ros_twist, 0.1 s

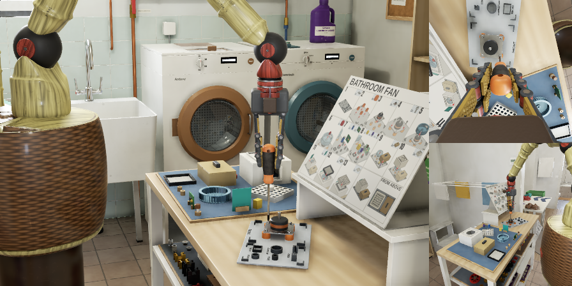R 414 -520 200, 0 -1 -100, -74 67 -1, 31. Base. Camera -640 -1631 616, 60 76 -24, 78 -62 0

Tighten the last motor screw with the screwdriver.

twist: {linear: {x: -0.002, y: -0.001, z: 0.003}, angular: {x: -0.04, y: -0.01, z: 2.16}}
gripper: {position: 0.021}
cmd_vel: {linear: {x: 0.000, y: 0.000}, angular: {z: 0.00}}
